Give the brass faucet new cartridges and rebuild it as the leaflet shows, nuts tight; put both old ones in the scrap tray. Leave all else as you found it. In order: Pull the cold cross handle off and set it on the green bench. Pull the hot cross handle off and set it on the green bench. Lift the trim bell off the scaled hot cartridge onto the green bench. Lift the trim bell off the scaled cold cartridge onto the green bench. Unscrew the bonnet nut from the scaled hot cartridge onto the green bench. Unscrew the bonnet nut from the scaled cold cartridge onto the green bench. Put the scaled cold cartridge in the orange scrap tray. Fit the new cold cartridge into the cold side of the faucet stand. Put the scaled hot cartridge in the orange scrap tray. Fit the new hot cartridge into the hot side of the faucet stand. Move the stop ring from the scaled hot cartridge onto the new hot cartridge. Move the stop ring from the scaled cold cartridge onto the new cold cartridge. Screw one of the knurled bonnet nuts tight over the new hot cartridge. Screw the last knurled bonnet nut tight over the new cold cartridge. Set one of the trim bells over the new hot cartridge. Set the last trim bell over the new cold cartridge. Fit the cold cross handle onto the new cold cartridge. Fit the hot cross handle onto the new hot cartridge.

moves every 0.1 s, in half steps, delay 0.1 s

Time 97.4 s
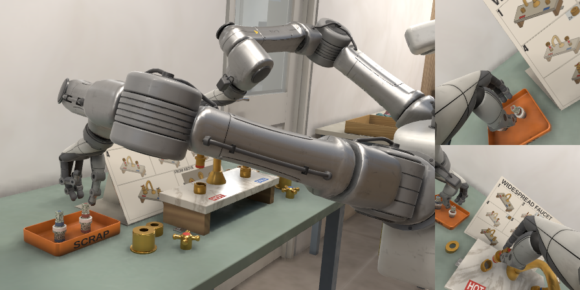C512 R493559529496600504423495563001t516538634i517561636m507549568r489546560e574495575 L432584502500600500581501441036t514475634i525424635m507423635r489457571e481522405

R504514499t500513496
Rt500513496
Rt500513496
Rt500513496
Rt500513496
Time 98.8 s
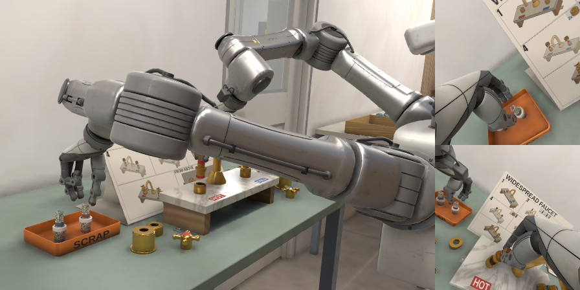C512 R494564528496600503423495563001t516538634i517561636m507549568r489546560e572497575 L432584503500600500581501441036t514475634i525424635m507423635r489457571e481523405

R502510501t499513496 L503518503
R502514501t499513496 L501530503e494508511
R503514499t499513496 L502538501
R504512499t499513496 L504538501
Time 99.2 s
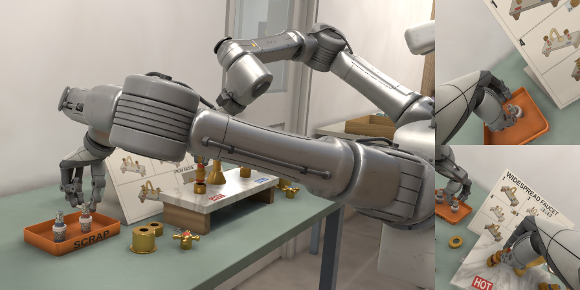C512 R494566528496600503423495564001t516538634i517561636m507549568r489546560e572498575 L432589503500600500581500441036t514475634i525423635m507423635r489457571e481523406

R504508501t499513496 L504534499t500497500i500504500m500503500
R504506501t499513496 L503526499t501494500i500505500m500507500
Rt499513496 L503514499i500505500
Rt499513496 Li500505500m500505500
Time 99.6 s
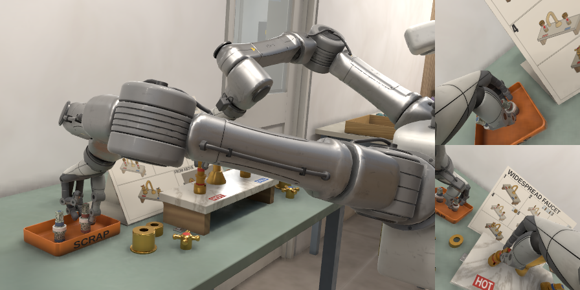C512 R494568528496600503423495564001t516538634i517561636m507549568r489546560e571499575 L432596503500600500581501441027t515471634i525428635m507428635r489457571e480526407

Rt499513496 L502496501t500497500i500505500m500504500
Rt499513496 Lt500500501
Rt499513496 L502494501t500497499i500501499m500501499r500500499
Rt499513496 Lt501491497i500502498m500502498r500500497
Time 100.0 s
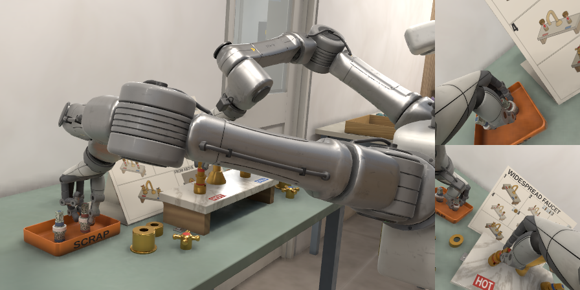C512 R494568528496600503423495564001t516538634i517561636m507549568r489546560e571499575 L432596503500600500581501441023t515471635i525432636m507432635r489457571e480526407

Rt499513496 L504494499t501486496i499504498m500504498r500500497
Rt499513496 Lt501489497i499505499r500500497
Rt499513496 Lt500490498i499506499m499505499r500500497
Rt499513496 L502498501t500490498r500500497
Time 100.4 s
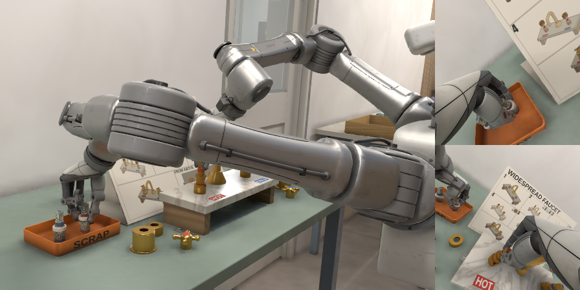C512 R494568528496600503423495564001t516538634i517561636m507549568r489546560e571499575 L432595503500600500581501441020t516467633i525431635m507431635r489456567e480526407

Rt499513496 Lt500490497i499507498m500506498r500500497
R502502501t499513496 Lt500489497m500506498r500499497
R502508501t499513496 Lt500489497r500499497
R504512499500502500500t499513496 Lt500489497r500499497
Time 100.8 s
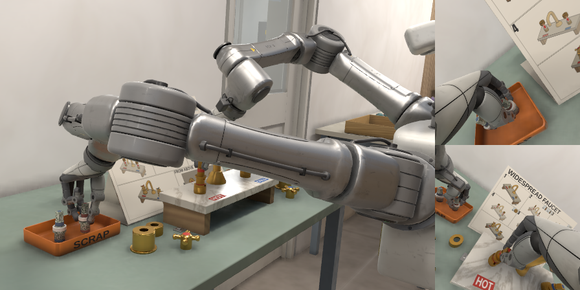C512 R494569528496600503423495564001t516538634i517561636m507549568r489546560e571499575 L432595503500600500581501441020t516468634i525432635m507432635r489456563e480526407

R504512499502506501500t499513496 Lt500489497r500499498
R502510501501512503500t499513496 Lt500489497
R502506501499518502500t499513496 Lt500489497r500499499
R504504501500502500500t499513496 Lt500489497r500499499
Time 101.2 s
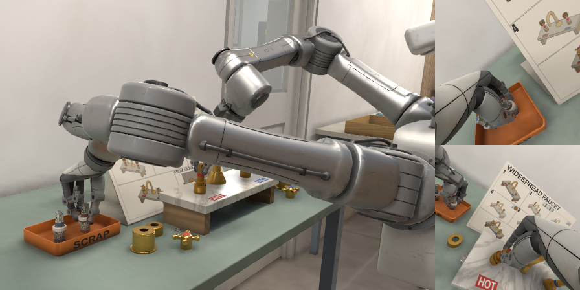C512 R494572528496600504427494568001t516538634i517561636m507549568r489546560e569500574 L432595503500600500581501441020t516468634i525432635m507432635r489455561e480526407

R504502501500472500500t499513496e512504523 Lt500489497
R504502501500466500500t499513496 Lt500489497
R504500501500494500500t499513496 Lt500489497
R503500499500514500500t499513496 Lt500489497
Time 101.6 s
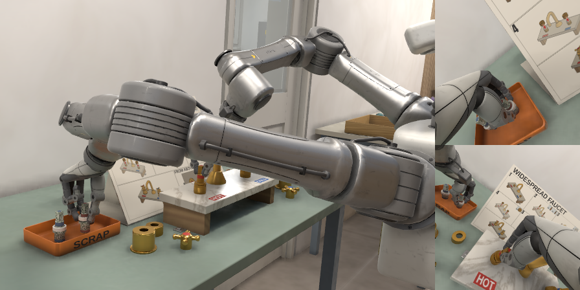C512 R494573529496600503420495560001t516538634i517561636m507549568r489546560e571500576 L432595503499600500581501441020t516468634i525432635m507432635r489454560e480526407

R501502496t499513496 Lt500489497
Rt499513496 Lt500489497
Rt499513496 Lt500489497
Rt499513496 Lt500489497
